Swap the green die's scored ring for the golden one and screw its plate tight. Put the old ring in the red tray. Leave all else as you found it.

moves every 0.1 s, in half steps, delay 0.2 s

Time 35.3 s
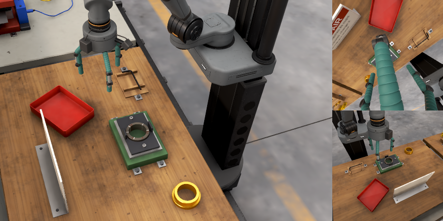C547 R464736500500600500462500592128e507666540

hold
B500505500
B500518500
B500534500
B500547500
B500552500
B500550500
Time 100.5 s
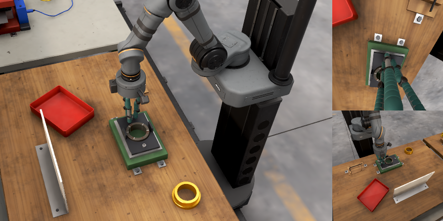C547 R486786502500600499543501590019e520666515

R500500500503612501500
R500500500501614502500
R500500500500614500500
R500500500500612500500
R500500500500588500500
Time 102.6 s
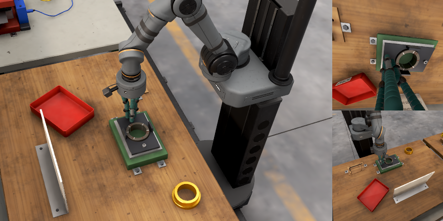C547 R487786502500600500595500470012e524667513

R499498503500390500500
R499498503500388500500
R499498503500386500500
R499498503500386500500
R499498503500386500500
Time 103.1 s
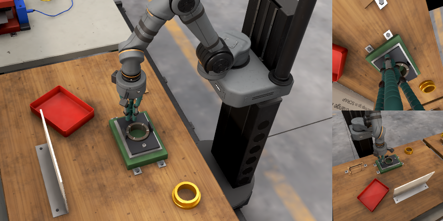C547 R487786502500600500581500559012e522666514

R499498503500386500500
R499498503500388500500
R499498503500388500500
R497498503500388500500
R496498502500386500500
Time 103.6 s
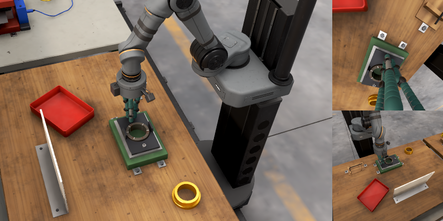C547 R487786502500600500479500598012e520665516

R496498502500386500500
R496498502500388500500
R496498502500386500500
R496498502500386500500
R496500502500386500500
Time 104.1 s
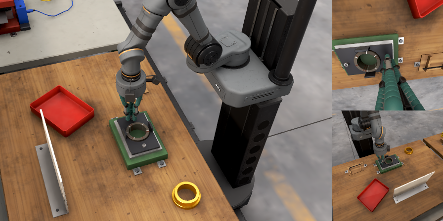C547 R487786502500600500409501541012e518665518

R496500502499386503500
R496500502499386503500
R496500502500386500500
R496500502500386500500
R496500502500386500500
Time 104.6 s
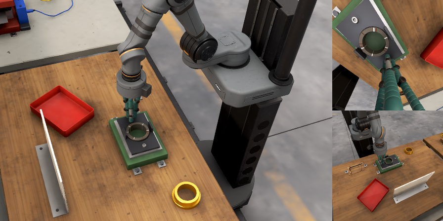C547 R487786502500600500426500433012e516665522

R496500502501388502500
R496496502500412500500
R496492502498456501500
hold
R498496501
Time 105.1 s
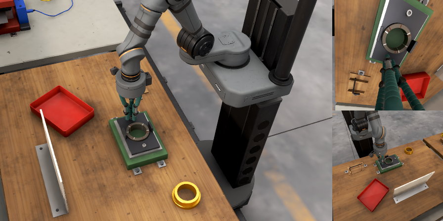C547 R487785502501600500497500400012e515665524

R500498500
hold
hold
R500504500
R500508500500500500510
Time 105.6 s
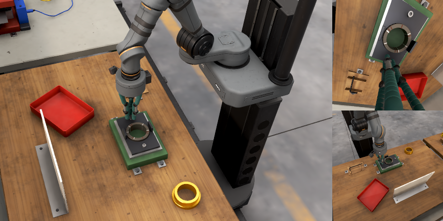C547 R486784502500600499498499400012e515664525

R500506500502500499508
hold
R500500500500500500500
hold
R500496500
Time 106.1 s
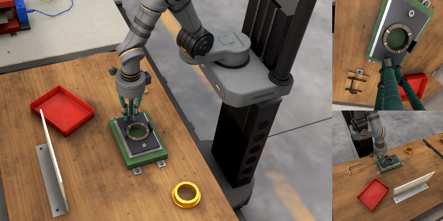C547 R486785502500600500498500400020e514665524

R500490500
R500484500
R500478500500508500500
R500480500500548500500e517490499
R500484500500590500500
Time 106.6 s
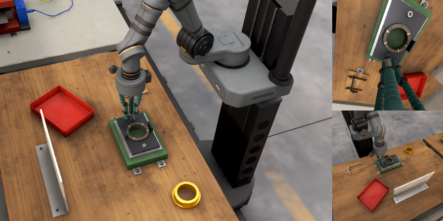C547 R486783502500600500498500400020e516664525

R502486499500600500500
R500486500502592499500
R502486499502588499500
R502490495500586500500
R504494489500588500500
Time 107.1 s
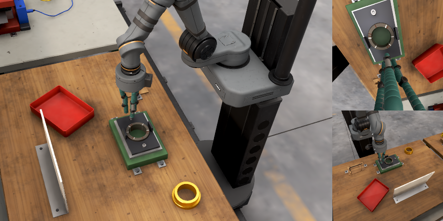C547 R486778502500600500429500429020e520662525

R506496484502588499500
R507498481503586501500
R508500479501586502500
R510502478500586500500
R510502478500588500500
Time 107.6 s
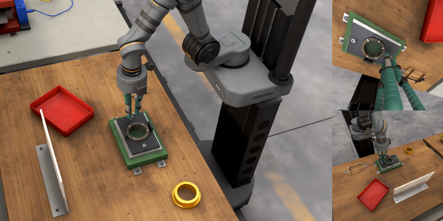C547 R488777499500600500400500503020e523662521

R508500479500588500500
R508500479500586500500
R510500478500586500500
R508500479501586502500
R508500479501588502500
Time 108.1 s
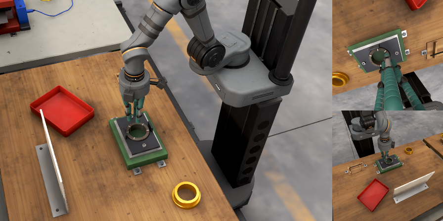C547 R490777493500600500433500574020e526662516

R510500478500588500500
R510500478500588500500
R508500479500588500500
R509500481500586500500
R508500479501586502500
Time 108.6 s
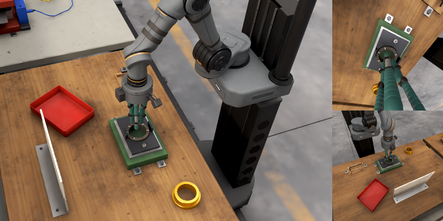C547 R493777486500600500516500599020e529663509

R510502478501586502500
R510502478500588500500
R508500479500588500500
R508500479500588500500
R508500479500586500500
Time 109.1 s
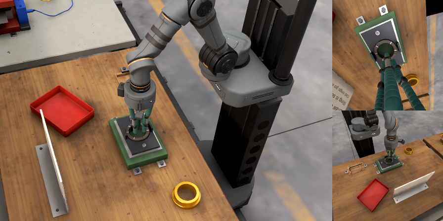C547 R495778481500600500577500563020e532664505

R510500478500586500500
R508500479501588502500
R509500481501588502500
R508500479500594500500
R508502479500596500500
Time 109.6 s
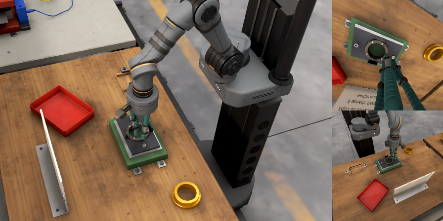C547 R497778476500600500599500487020e535666501

R507506481500578500500
R507510486500552500500
R503510492500526500500
R501510497
R500508500
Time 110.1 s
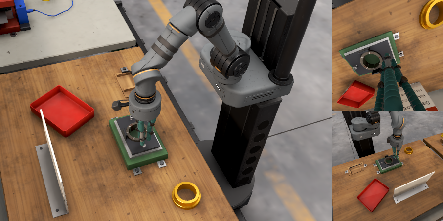C547 R499779471500600500569500428020e537668497

hold
hold
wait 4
R502506499
R501516497
R501522497
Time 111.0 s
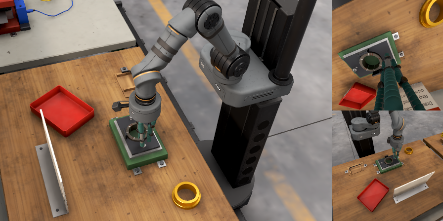C547 R499780471500600500569500428020e536669497

R500524500
R500520500
R500512500
R500506500
hold
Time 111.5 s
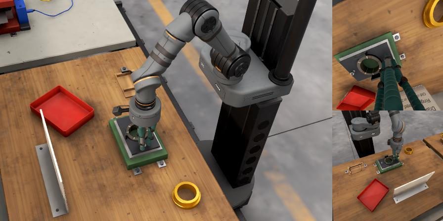C547 R500785470500600500569500428020e534671495

hold
R500500500500500500487
hold
hold
hold
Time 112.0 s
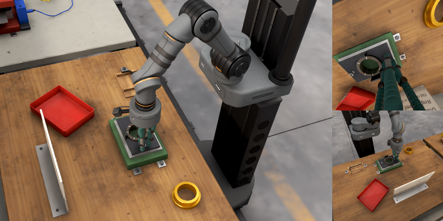C547 R500786470500600500569500428016e534671495

hold
hold
hold
hold
R498498501500492500500
R498498501500454500500
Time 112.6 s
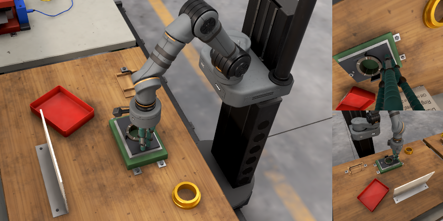C547 R500786470500600500569500428012e534671495

R498498501500412500500
R498498501500390500500
R498498501500386500500
R498498501500388500500
R498498501500386500500e498498501
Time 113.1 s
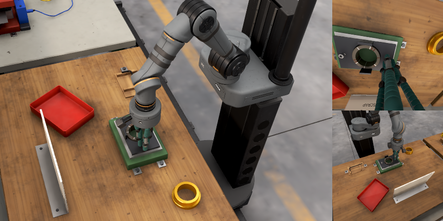C547 R500786470500600500599500484012e533671495

R498498501498386501500
R498498501498386501500
R498498501500388500500
R498498501500386500500
R498498501500386500500
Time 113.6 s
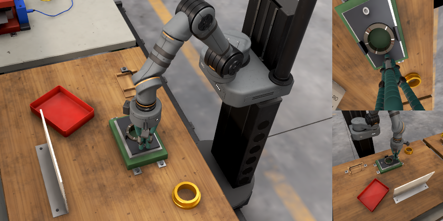C547 R500786470500600500564500577012e531669496

R498498501500386500500
R498498501500388500500
R498498501500386500500
R498498501500386500500
R496498500500386500500
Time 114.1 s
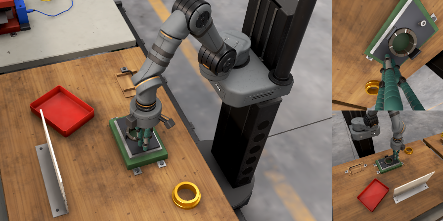C547 R500786470500600500466500594012e529668497

R496498500500386500500
R496498500500386500500
R496498500500386500500
R496498500500386500500
R496498500500388500500
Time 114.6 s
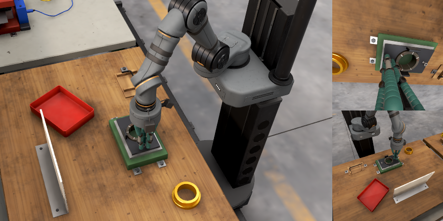C547 R500786470500600500401500517012e526668499

R496498500498388501500
R496498500498386501500
R496498500500386500500
R496500500500386500500
R496500500498388501500
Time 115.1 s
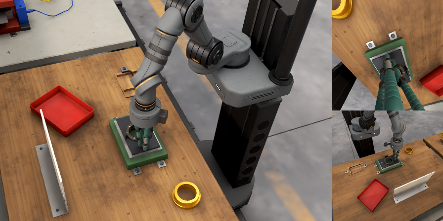C547 R500786470501600500444501417012e523668501

R496500500498388501500
R496500500498402501510
R496500500501478502507
R497500499501562502500
R502500499501606502500e512496488
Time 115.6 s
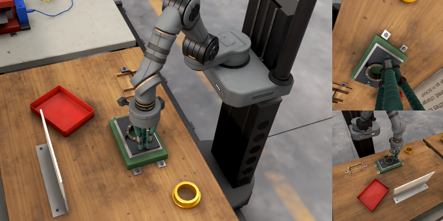C547 R499786471501600500522500402017e522669503

R502500499500614500500
R502500499500612500500
R501500502500614500500
R501500502501614502500
R500500500501612502500
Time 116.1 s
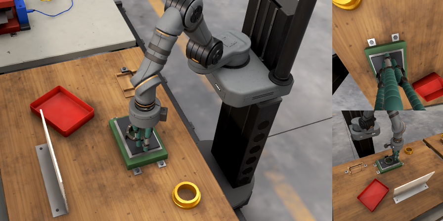C547 R499786470500600500433500425019e524668501

R501500497500612500500
R500500500500612500500
R500500500500614500500
R500500500500612500500
R500500500502612499500
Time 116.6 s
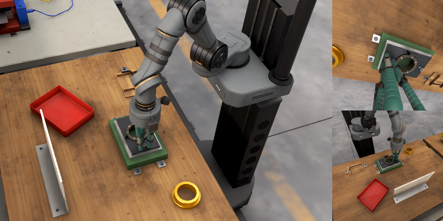C547 R499786470500600500405500531019e526668499

R500500500502612499500
R500500500501612502500
R501500502501614502500
R503500501501614502500
R500500500500612500500
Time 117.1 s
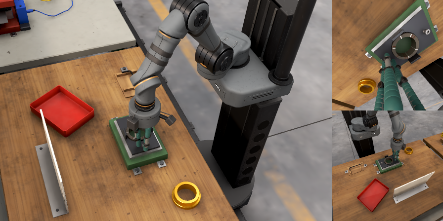C547 R499786470500600500468500595019e528668498

R499500498500612500500e516506491
R500500500501612502500
R502500499501612502500
R500500500501612502500
R498500501502614499500
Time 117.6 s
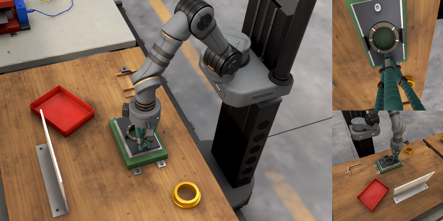C547 R500786470500600500573500568019e532670496

R500500500500606500500
R500500500501566502500
R500500500501524502500
hold
R500500500
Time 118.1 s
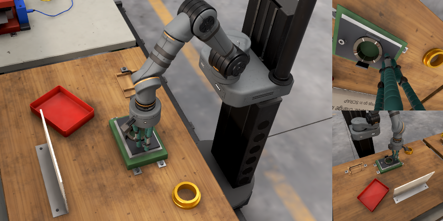C547 R500786470500600500600500503019e533670495

R500500500500500500487
hold
R500500500
hold
hold
